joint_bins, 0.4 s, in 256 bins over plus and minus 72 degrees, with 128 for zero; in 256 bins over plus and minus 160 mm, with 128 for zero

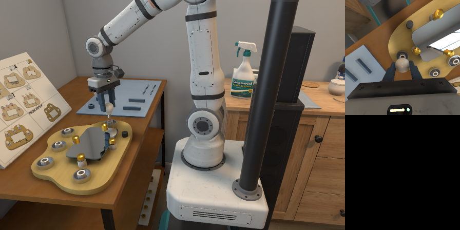R joints 9 2 123 0 55 -165, 429 -57 885, 0 1 -100, 41 91 1, 37. Torso joints 320. Base. Camera 80 702 1261, 12 -88 -46, -99 -13 0

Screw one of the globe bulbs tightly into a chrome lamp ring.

128 129 129 128 127 128 63 128 128 128 128
